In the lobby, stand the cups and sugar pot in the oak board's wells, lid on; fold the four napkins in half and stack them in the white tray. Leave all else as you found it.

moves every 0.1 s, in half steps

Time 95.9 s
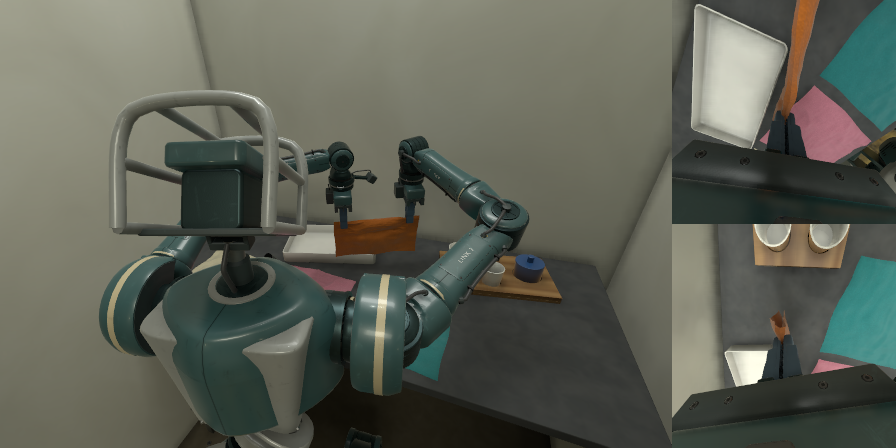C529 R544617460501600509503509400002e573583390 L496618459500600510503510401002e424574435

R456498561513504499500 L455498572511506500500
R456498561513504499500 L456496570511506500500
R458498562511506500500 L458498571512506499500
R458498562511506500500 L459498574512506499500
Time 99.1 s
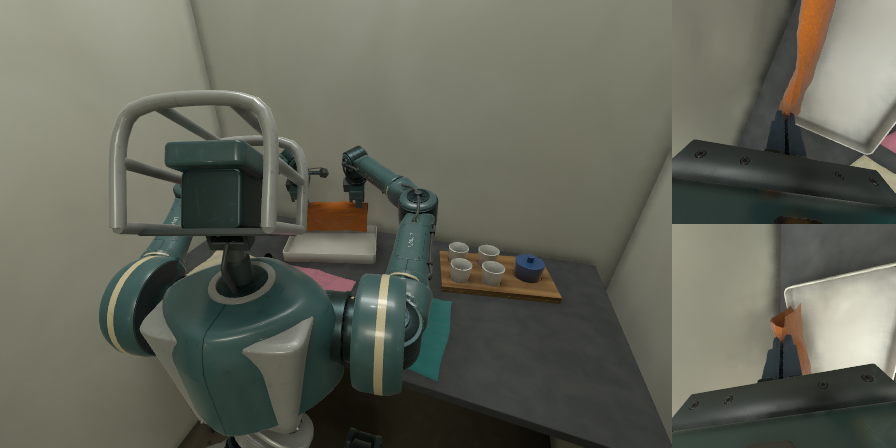C529 R512623504505591542488542410002e540586414 L464625510505591542488542410002e403581440

hold
R502504501 L500504500
R503510499 L501510498
R502518495 L502520496
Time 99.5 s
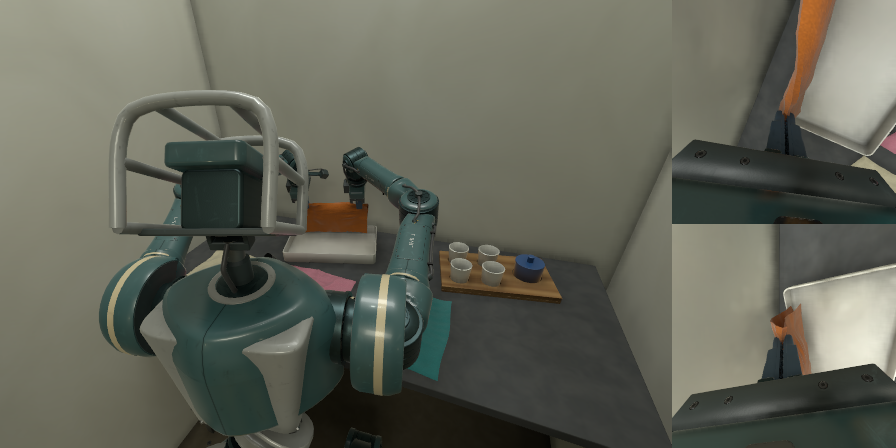C529 R512625504505591542488542410002e540587414 L464626510505591542488542410002e403581440

R502524490 L501526492
R502526486 L499526487
R500526480 L500524480
R497524477 L498524475
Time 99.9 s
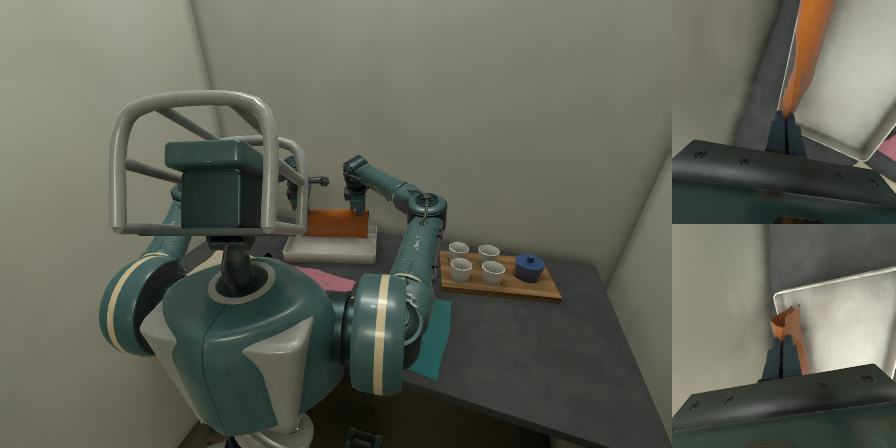C529 R512630500506591542488542410002e545589412 L464632507505591542488542410002e400583441

R496522474 L496524474e481498498
R497520472e525498487 L496522474
R497520472500498500500 L497520472
R499520473 L497520472
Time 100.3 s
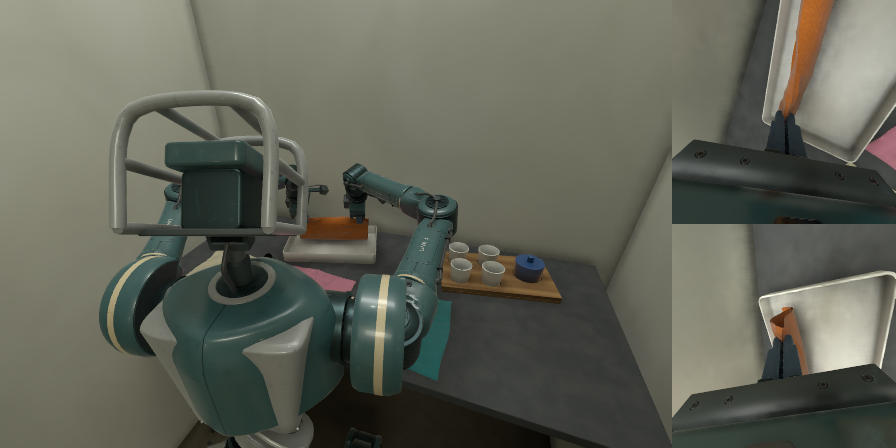C529 R511635495505591542488542410002e550589410 L463636501505590542488543410002e396583440

R497524472 L497522472
R496524474 L496524474
R496522474 L496524474
R496522474 L498524475
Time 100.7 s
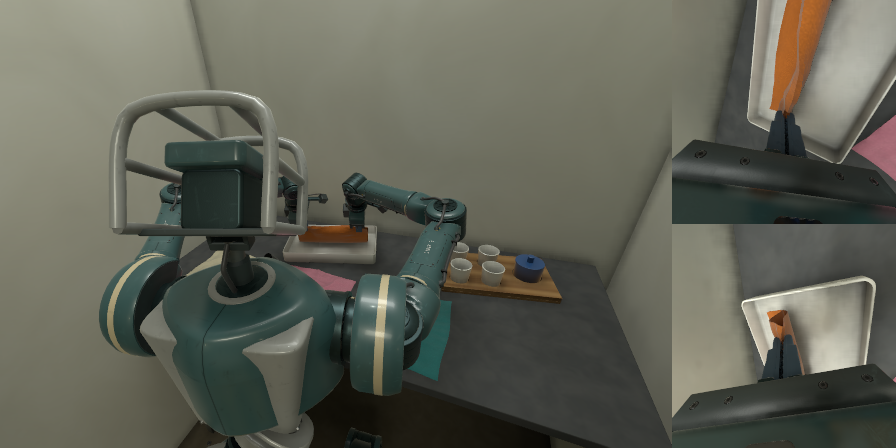C529 R511639490505591542488542410002e554590408 L462641496505590542488543410002e392584440

R498522475 L498524475
R498524475 L498524475
R497526477 L496524474498500499500
R497524477 L495524476
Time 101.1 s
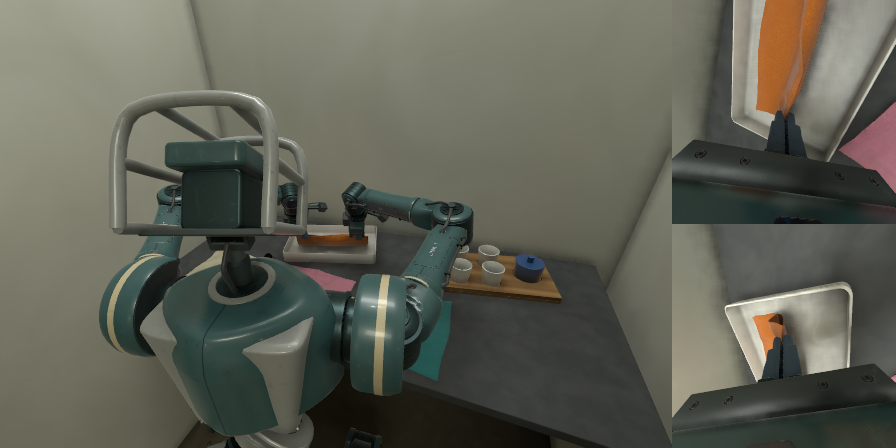C529 R510645484505591542488542410002e557592406 L462646490505591542488542410002e390586440

R497524477 L497526477
R497526477 L497526477
R497526477 L497526477e494502499
R496526479 L498526480e494504499
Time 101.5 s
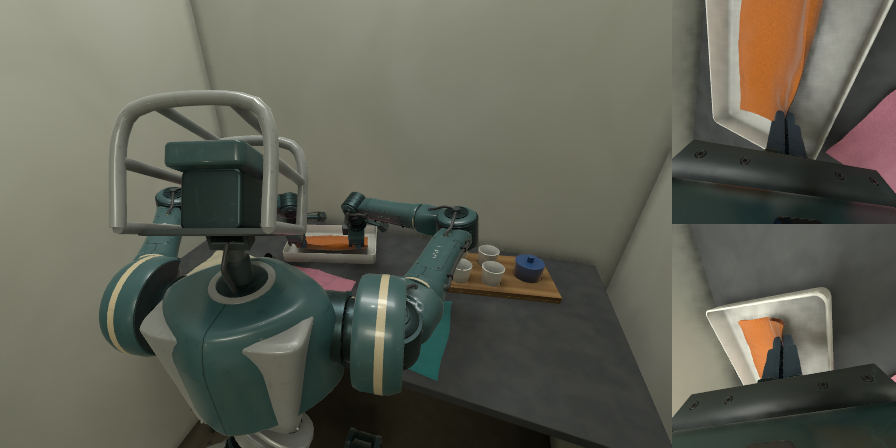C529 R509650479505591542488542410002e560594405 L461652485505591542488542410002e388587440

R497524481 L498522484e496506500
R499518487 L497520488e496506500
R500510491 L498512490
hold
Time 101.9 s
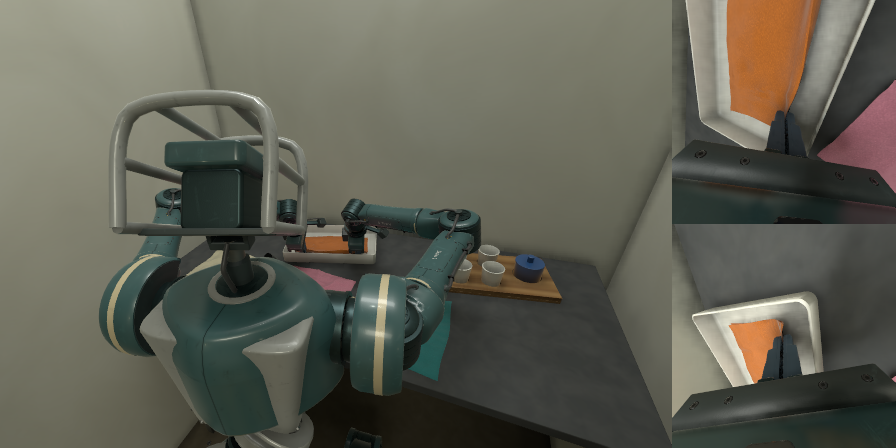C529 R509654476505591542488542410002e561595404 L461655483506591542488542410002e388588440

R500502500
hold
hold
R500500500500500500510 L502500501500500500510
R500500500500500500508 L502500501500500500508
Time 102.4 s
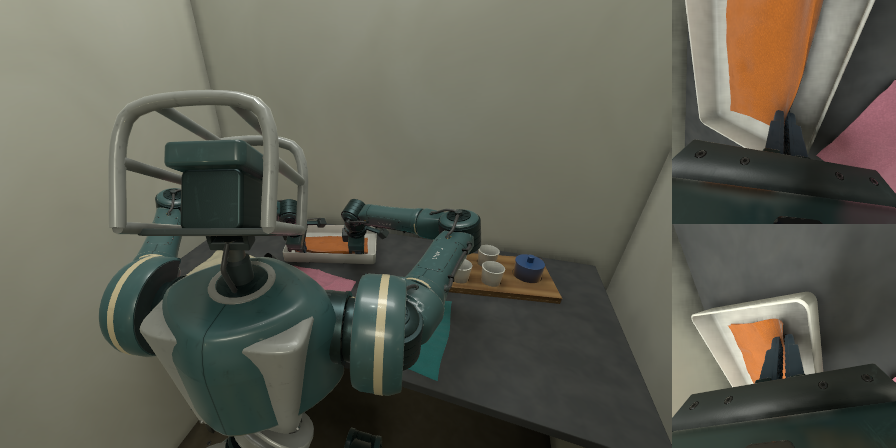C529 R509654476505591542488542410010e561596404 L461655483505591542488542410008e388588440

L500500500
hold
R500500500500500500508 L500500500500500500508
hold
hold
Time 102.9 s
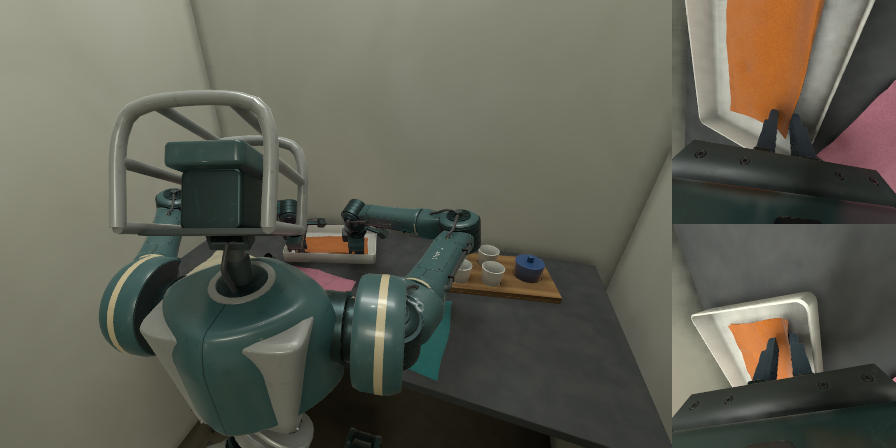C529 R509654476505591542488542410018e561596404 L461655483505591542488542410018e388588440

hold
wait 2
R499494497 L499496497
R500490496 L498490495
R499482493 L499482493
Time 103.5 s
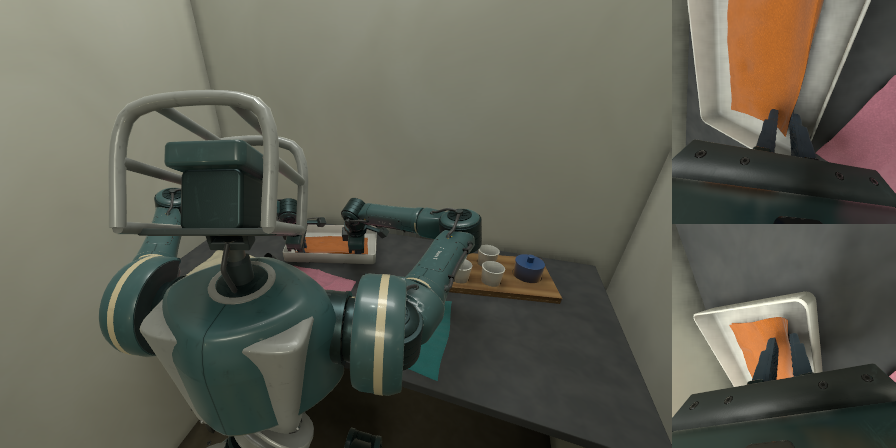C529 R509653476506591542488542410018e562595404 L461654482505591542488542410018e387588440

R499474488 L499476488
R497468486 L497470486
R498468484500500500503 L498466484500500500503
R498466480497502501500 L498464480497502501500
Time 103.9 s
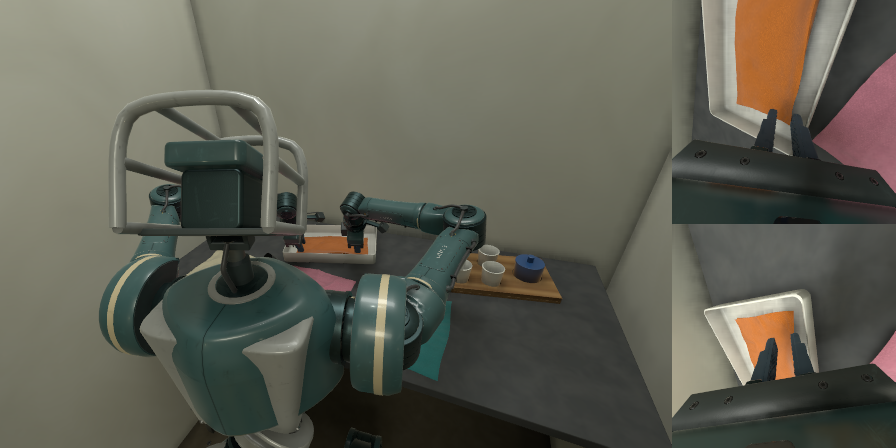C529 R508646473505591542488542410021e563592402 L460647479506591541488542410021e386585439

R498462471493504501511 L496462474493504501510
R490462454488506501500 L491462466488506501500
R483466438483510504508 L485466454483510504508e483478488
R473480421479514504500e498476495 L476478444480514506500e475482487
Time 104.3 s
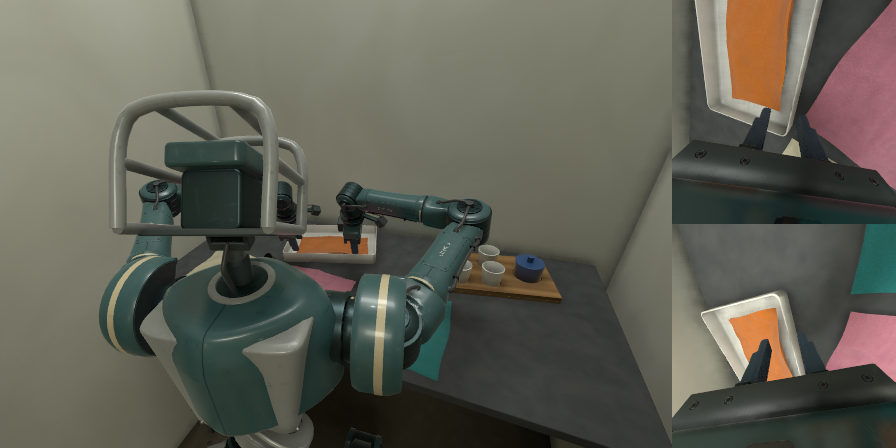C529 R506639462505594533482533407037e564588401 L458640471506594532482533407037e383581437

R464492408478516506506 L469492436478516506506e468494488
R454502399478518506500 L462502431478518506500e462502488
R452506396477520507506 L460508428477518507506e462506488
R451510398478520506500 L462512431477518507500e468506488
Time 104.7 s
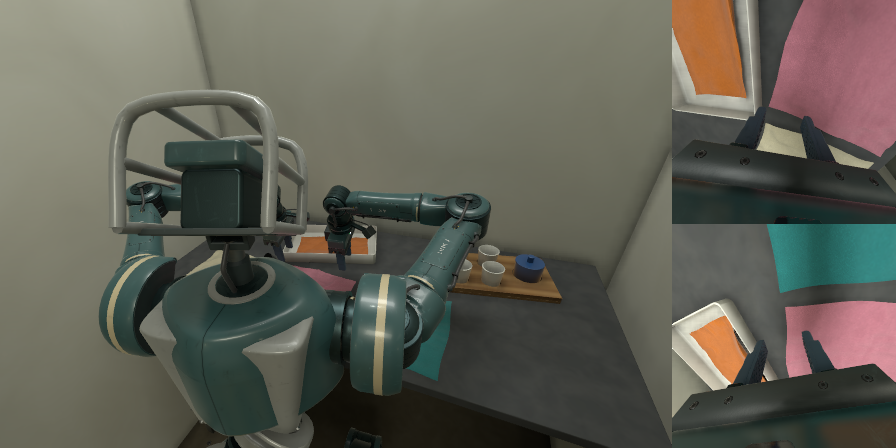C529 R496639440504599516468517407050e563585401 L450640456504599516469516407050e375580435

R453512403478518506500 L463514434480518506500
R459520414481514505500 L468522438482516505500
R467528427484512506500 L474530445485512504500
R474536440489510506500 L481536454489508506500
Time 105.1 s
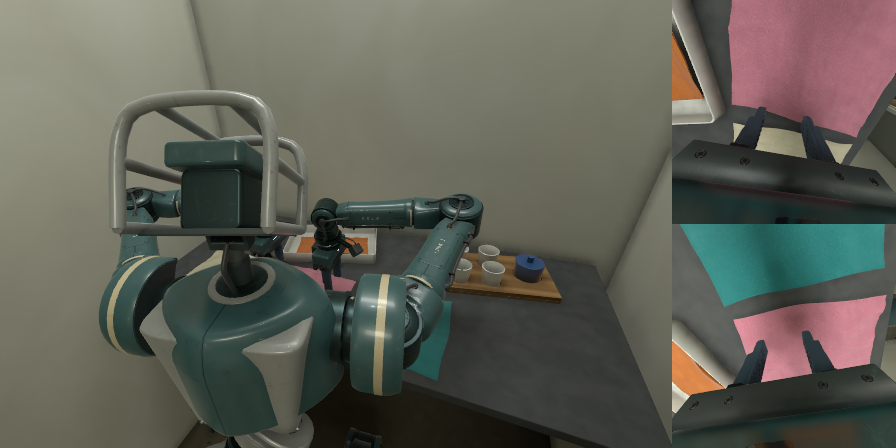C529 R488644423502600504458504409050e560586403 L444646443502600504458504409050e369583433

R479538454491506505500 L484536462491506505500
R486536468495504502500 L490536474495504502500
R491534481497502501500 L493534486497502501500
R495530491 L496532494
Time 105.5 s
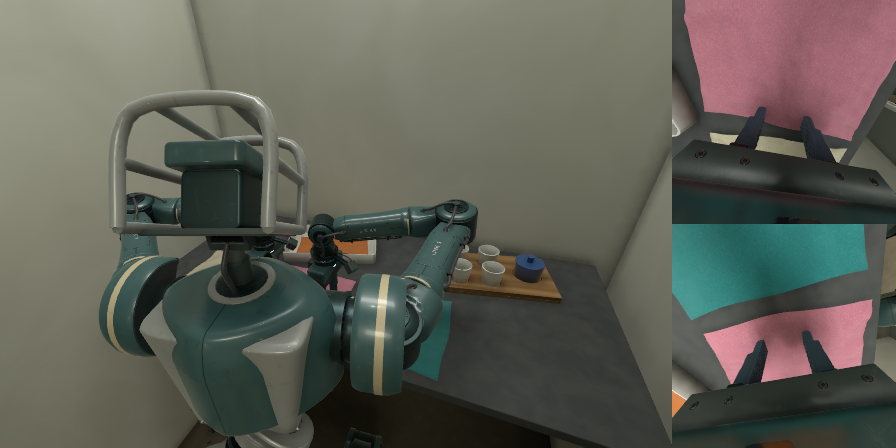C529 R485652417500600501456501410050e559590405 L441653438500600500456500410050e368587433

R498528495 L499528497
R499520497 L501520498
R500512500 L501512498
L500506500
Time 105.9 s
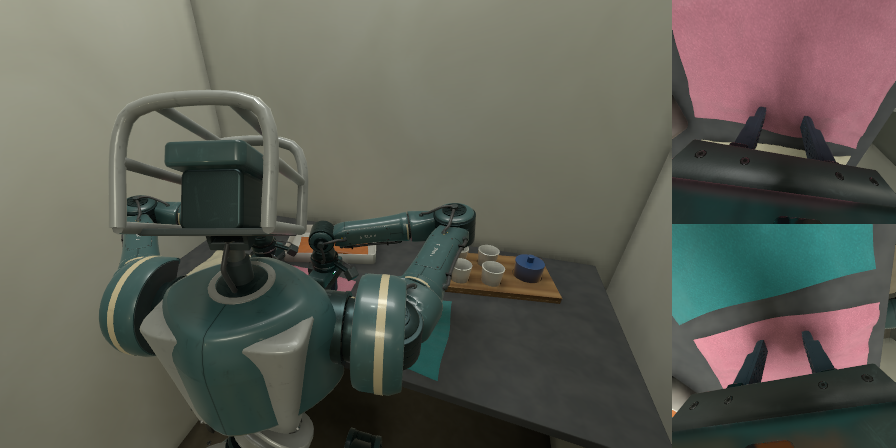C529 R485656417500600500456501410050e558592406 L441657438500600500456500410050e368589434

hold
R500500500
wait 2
R500502500 L500500500
L500502500
R500504500 L498506499
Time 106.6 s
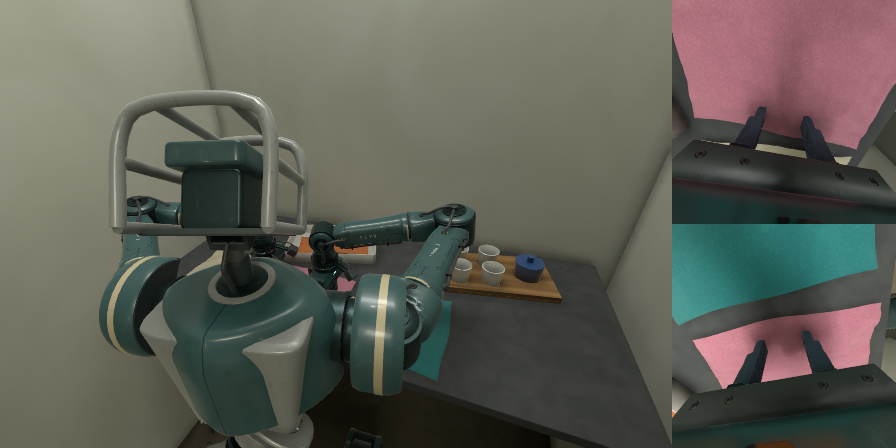C529 R485656417500600501456501410050e558593406 L441657438500600500456500410050e368589434

R500506500 L497508501
R501508498 L497508501
R501508498 L499508502e500496500
R500506500 L500506500
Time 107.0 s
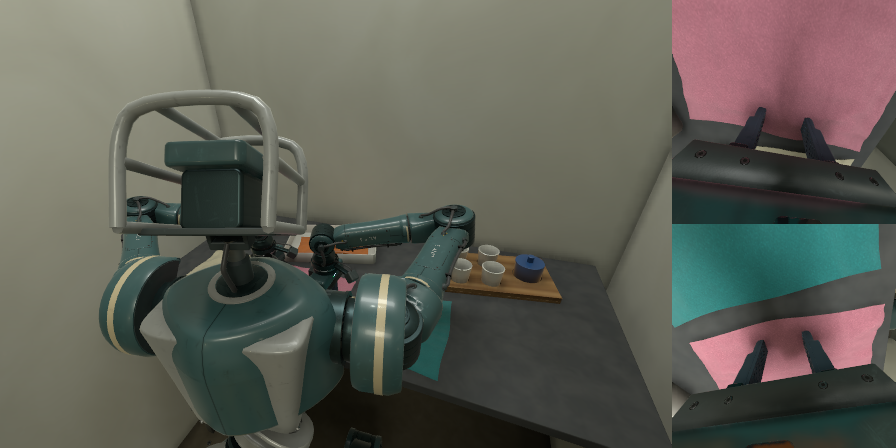C529 R485657416500600501456501410050e558593406 L441659438500600500456500410050e368590434

R500504500 L500504500
hold
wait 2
R500502500
R500502500499500502495 L500504500498500499494
